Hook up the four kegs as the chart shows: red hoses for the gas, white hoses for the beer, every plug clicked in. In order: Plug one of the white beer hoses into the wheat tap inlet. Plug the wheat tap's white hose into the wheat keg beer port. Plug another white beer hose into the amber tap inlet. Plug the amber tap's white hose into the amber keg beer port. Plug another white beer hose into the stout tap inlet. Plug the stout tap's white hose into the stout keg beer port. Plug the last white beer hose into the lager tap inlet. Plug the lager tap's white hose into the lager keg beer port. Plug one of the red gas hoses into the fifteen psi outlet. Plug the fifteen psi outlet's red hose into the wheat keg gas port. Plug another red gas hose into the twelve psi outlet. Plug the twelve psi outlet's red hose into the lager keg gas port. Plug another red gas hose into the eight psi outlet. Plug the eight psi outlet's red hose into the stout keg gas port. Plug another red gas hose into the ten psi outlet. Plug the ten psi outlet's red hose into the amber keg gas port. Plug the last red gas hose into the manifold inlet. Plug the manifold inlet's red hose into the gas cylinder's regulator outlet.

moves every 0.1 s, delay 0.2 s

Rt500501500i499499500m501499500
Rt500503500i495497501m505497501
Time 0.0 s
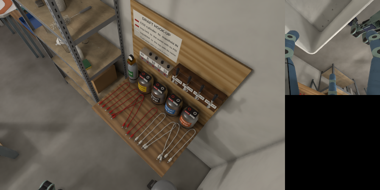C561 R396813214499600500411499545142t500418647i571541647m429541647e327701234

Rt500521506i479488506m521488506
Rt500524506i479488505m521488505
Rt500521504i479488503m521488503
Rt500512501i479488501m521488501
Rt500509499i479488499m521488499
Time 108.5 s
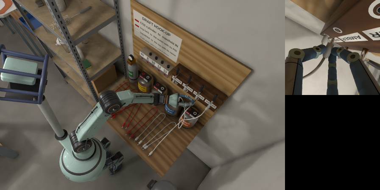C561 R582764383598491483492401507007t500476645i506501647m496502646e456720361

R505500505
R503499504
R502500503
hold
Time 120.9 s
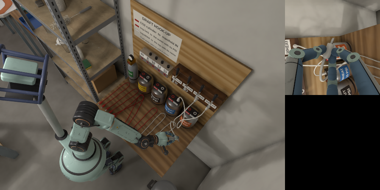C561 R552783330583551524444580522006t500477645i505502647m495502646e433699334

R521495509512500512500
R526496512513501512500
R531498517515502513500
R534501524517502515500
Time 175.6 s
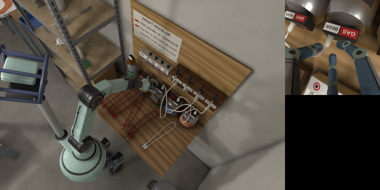C561 R524791432580554525472497596028t500468646i523505651m491505647e430705361

R456485462499500501500
R458494456497501504500
R461504456495502507500
R467516459492502512500
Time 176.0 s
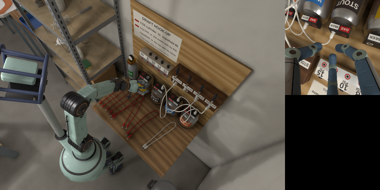C561 R504780420580554525471498596025t500467647i517506649m491505647e415696344

R471525463488501516500
R475529464486501518500
R480529464485500518500
R485529463485499518500
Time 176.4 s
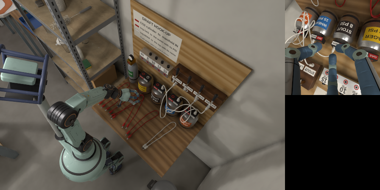C561 R488786402571568517473504596025t500466647i517506649m491505647e407694330

R490529463485498518500
R497528463486498518500
R504529463487499519500
R511529463488499520500
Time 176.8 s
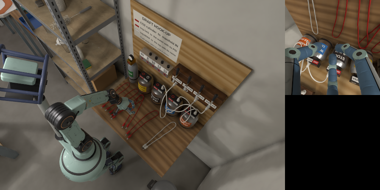C561 R481799385551586501469518593025t500466647i517506649m491505647e405694330

R516528463488499520500
R520528464490499520500
R522527465491499520500
R524526465493498520500
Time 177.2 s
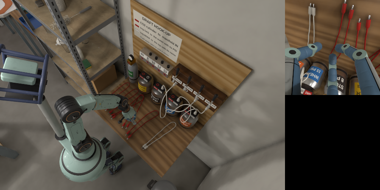C561 R484812368524596485461524589025t500466647i517506649m491505647e414695340

R525526466494498521500
R526525467496497521500
R526524468497496520500
R525523468498496520500
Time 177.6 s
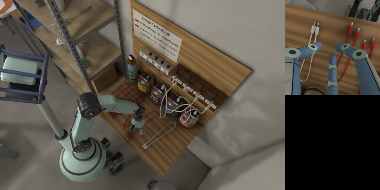C561 R493824353493597475452518586025t500466647i517506649m491505647e437703348

R525524469499496520500
R523526473501496519500
R519528478501497515500
R511529486500498509500
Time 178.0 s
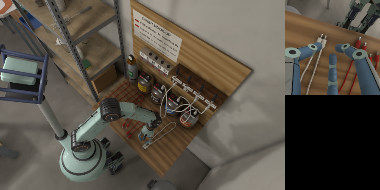C561 R503834339465590472444504583025t500466647i517506649m491505647e461718347

R504526494
R500516499500499500500
hold
hold
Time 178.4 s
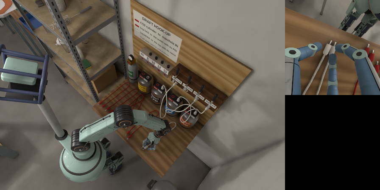C561 R508845333452583472442494581025t500466647i517506649m491505647e475733345

hold
R509505509502501486500
R516511516504501474500
R511513512503500480500
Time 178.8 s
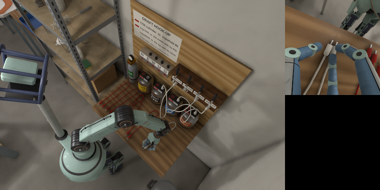C561 R508847333453584472441494581025t500466647i517506649m491505647e476733345

R504514504
R501513500
R500510500
R499507500
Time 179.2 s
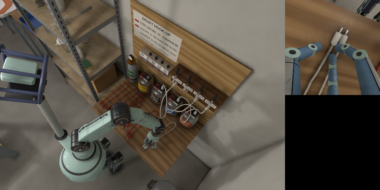C561 R513853337475594475441505581025t500466647i517506648m491505647e471729347

R500504500
R500502500
Ri500501500
Ri500501499
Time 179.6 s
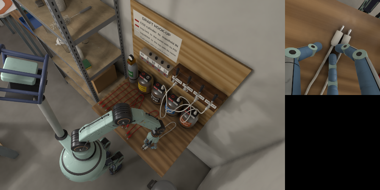C561 R513856337475594476441505581025t500466647i516506648m491505647e473730347

Ri499502499
hold
hold
hold
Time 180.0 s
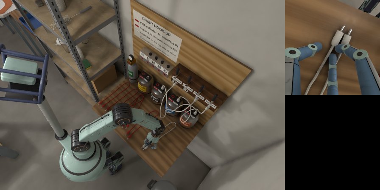C561 R513856337475594476441505581025t500466647i516506648m491505647e473731347

R501501498
R503502496
R504502494
R505501493m499499500
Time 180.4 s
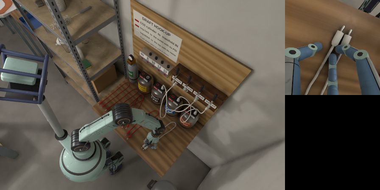C561 R513856337475594476441505581025t500466647i515507647m491505647e473731347

R506500492m498499500
R507500491m497499501
R506500492m497500501
R504499494m498500501
